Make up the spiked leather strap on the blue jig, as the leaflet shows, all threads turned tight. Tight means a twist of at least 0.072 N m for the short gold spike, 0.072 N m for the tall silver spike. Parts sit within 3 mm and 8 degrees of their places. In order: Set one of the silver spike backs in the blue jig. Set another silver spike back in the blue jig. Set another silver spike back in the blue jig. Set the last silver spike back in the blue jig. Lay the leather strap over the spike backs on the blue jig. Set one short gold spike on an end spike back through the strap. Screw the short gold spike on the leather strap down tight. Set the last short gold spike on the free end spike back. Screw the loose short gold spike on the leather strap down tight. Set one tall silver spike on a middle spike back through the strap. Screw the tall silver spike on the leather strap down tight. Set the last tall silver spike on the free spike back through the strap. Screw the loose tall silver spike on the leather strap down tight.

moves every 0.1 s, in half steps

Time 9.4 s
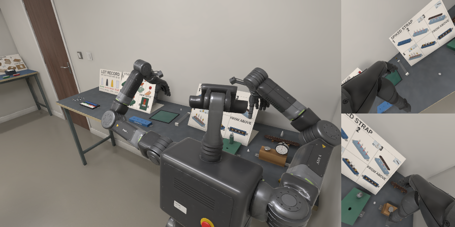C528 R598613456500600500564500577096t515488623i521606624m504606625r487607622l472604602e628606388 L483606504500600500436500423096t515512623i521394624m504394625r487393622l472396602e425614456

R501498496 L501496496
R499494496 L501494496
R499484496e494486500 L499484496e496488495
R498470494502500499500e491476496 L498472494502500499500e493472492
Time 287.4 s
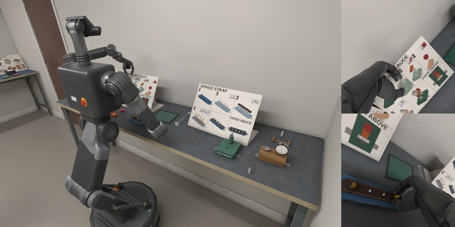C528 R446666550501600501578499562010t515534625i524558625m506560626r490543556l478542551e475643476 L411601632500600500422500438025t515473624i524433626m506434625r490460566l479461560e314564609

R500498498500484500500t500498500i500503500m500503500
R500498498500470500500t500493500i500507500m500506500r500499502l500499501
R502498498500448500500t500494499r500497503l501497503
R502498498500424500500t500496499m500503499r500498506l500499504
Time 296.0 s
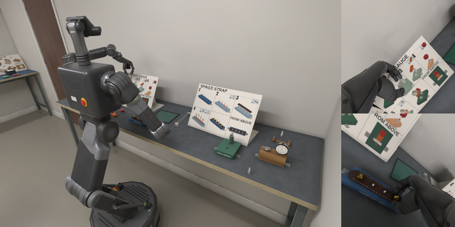C528 R446666550501600501557499582021t515528624i524564625m506565625r490542559l478541554e479642471 L411601632500600500422500438025t515473624i524433626m506434625r490460566l479461560e314564609

R502496498500400500500e599426457
R501498496500388500500r500500503l500500503
R500496498500382500500r500500502l500500502
R500498498500384502500r500500502l500500502
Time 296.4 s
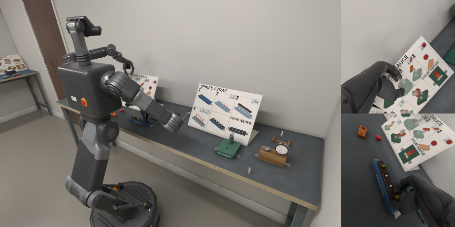C528 R446666550501600500486500599022t515529624i524565625m506566626r490541564l478540558e497627465 L411601632500600500422500438025t515473624i524433626m506434625r490460566l479461560e314564608

R502496498500390502500
R504496499500394502500r500500502
R502496500500396502500e546424549
R502496500500398502500
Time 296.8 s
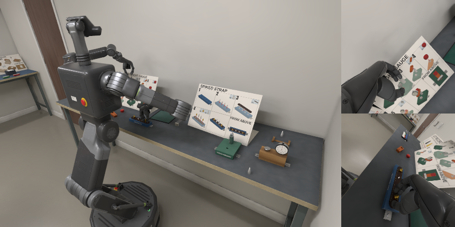C528 R447666550501600500425501567022t515529624i524565625m506566626r490541566l478540559e508611470 L411601632500600500422500438025t515473624i524433626m506434625r490460566l479461560e314564608

R502496500500394502500
R500498500500390502500
R498498500500386502500
R498498498498384500500
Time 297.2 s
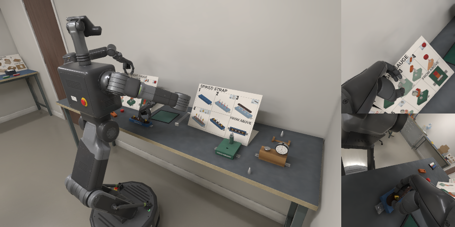C528 R447666550500600501400500500022t515529624i524565625m506566626r490541566l478540559e509606485 L411601632500600500422500438025t515473624i524433626m506434625r490460566l479461560e314564609

R500496498498382500500
R500496498498382500500
R498498498500382500500e461478607
R498498500500384498500
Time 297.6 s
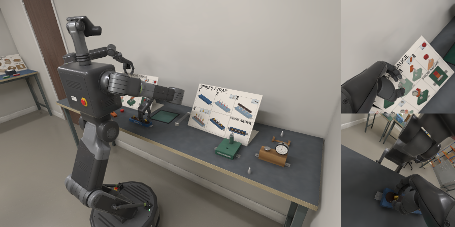C528 R447666550499600501429500429022t515529624i524565625m506566626r490541566l478540559e502605504 L411601633500600500422500438025t515473624i524433626m506434625r490460566l479461560e314564609

R500498500500382498500e454470595
R502498498500382498500
R502498498500382498500e455454580
R500498498499382496500
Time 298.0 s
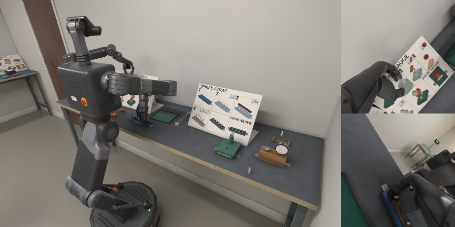C528 R447666550499600500500500400022t515529624i524565625m506566626r490541566l478540559e494599520 L411601632500600500422500438025t515473624i524433626m506434625r490460566l479461560e314564608

R500496500499384496500e460456560
R500498498500384498500e463448554
R502498498500400498500e471446544
R500498498500424498500
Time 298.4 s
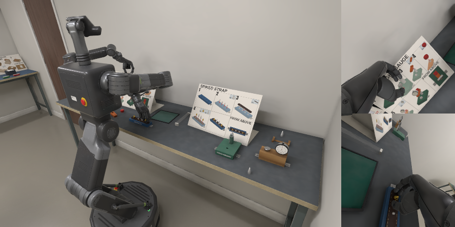C528 R447666550501600500566500425022t515529624i524565625m506566626r490541566l478540559e487589530 L411601632500600500422500438025t515473624i524433626m506434625r490460566l479461560e314563609

R500498498500456500500
R500498498500480500500
R502498498
hold
hold
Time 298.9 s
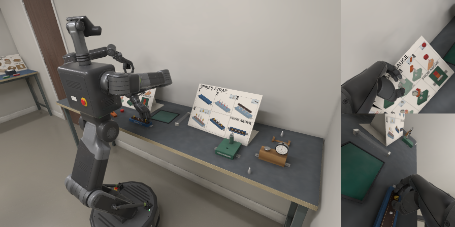C528 R447666550501600500576499435022t515529624i524565625m506566626r490541566l478540559e486587532 L411601632500600500422500438025t515473624i524433626m506434625r490460566l479461560e314563609

Rt500505500i500496500m500495500
hold
Rt500505500i500496500m500494500
Rt500504500i500496500m500494500
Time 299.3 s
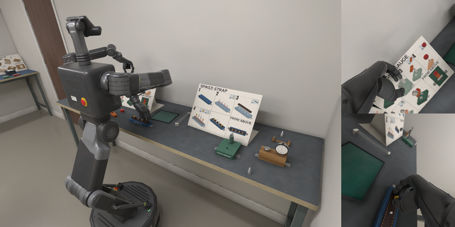C528 R447666550501600500575499434012t515533624i524561625m506560626r490541566l478540559e486587532 L411601632500600500422500438025t515473624i524433626m506434625r490460566l479461560e314564609

Rt500504500i500496500m500494500
Rt500499500i500495500m500499499
Ri500495500
Ri500495500
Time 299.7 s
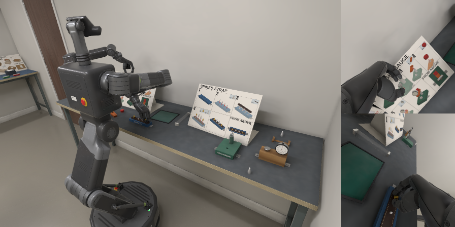C528 R447666550501600500575499434010t515532625i524556626m506558625r490541566l478540559e486587532 L411601632500600500422500438025t515473624i524433626m506434625r490460566l479461560e314564609

hold
Rt500507498i499499499m500498499r500500499
Rt501509498i499499499m500497499r500500497l501500498
Rt501507498m500498499
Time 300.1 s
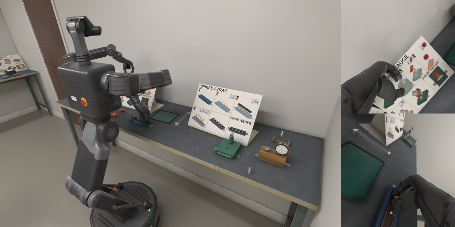C528 R447666550501600500575499434008t515534624i524556625m506558625r490541564l479540558e486587532 L411601632500600500422500438025t515473624i524433626m506434625r490460566l479461560e314564609

R500498498500506500500t501505499r500500497l500500497
R501500496500518500500t501505499i499497499m500497499r500500497
R501500496500536500500t501506499i499496499m500496499r500500497l500500498
R502500498500558500500t501507498r500500497l501501498
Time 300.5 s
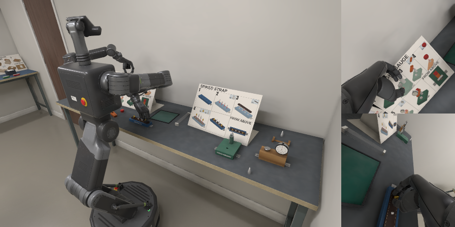C528 R447666550501600500564499423007t515534625i524555626m506558625r490541561l479540555e486588531 L411601632500600500422500438025t515473624i524433626m506434625r490460566l479461560e314564609

R502502498500578502500l501501498e518520480
R501502496502598502500t501508497i499496498r500501498l500501498
R501500496502610502500t501509497m500496498r500501498l500500498
R501500496500616500500t501510497i499495498m500495498r500501498l500501498e540520452
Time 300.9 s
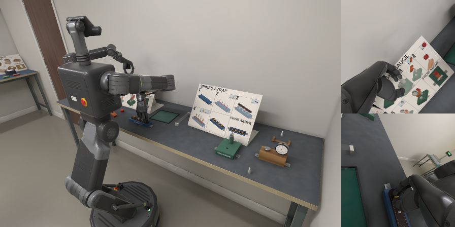C528 R447666550500600500503500400007t515535624i524555625m506558625r490541558l479541553e491593525 L411601632500600500422500438025t515473624i524433626m506434625r490460566l479461560e314564609

R501500496500616502500r500501498
R499500496500616502500l500501499
R499500496500616502500r499501498e552518421
R499500496500618502500
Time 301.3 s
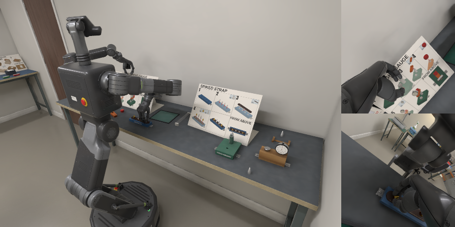C528 R447666550500600500432500427007t515535624i524555625m506558625r490542556l478542551e501596513 L411601632500600500422500438025t515473624i524433626m506434625r490460566l479461560e314564608

R499500496500618502500
R500500498502616502500e546504403
R500500498502614502500
R500500498502614500500
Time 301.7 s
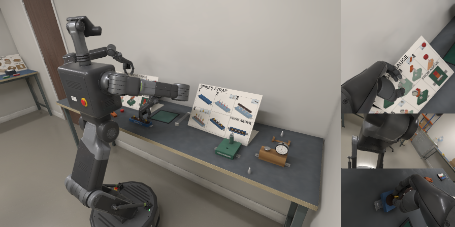C528 R447667550500600500400500496007t515535624i524555625m506558625r490543556l478542551e510597495 L411601632500600500422500438025t515473624i524433626m506434625r490460566l479461560e314564608

R500500498502612502500
R498500498502608502500e511520411
R498500498502604502500e491558408
R498500498500602502500e471590408
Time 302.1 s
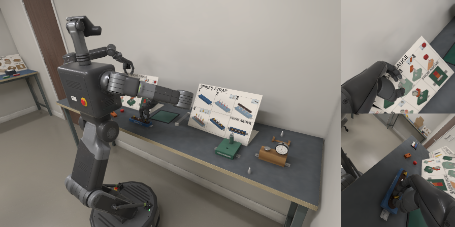C528 R446667550500600500422500562007t514535624i524554625m507558625r490543556l478542551e513601478 L411601632500600500422500438025t515473624i524433626m506434625r490460566l479461560e314563608

R500500498500602500500t503509498i499496499
R500500498502606500500e453586445
R500500500502612498500m499493497
R500500500502616500500
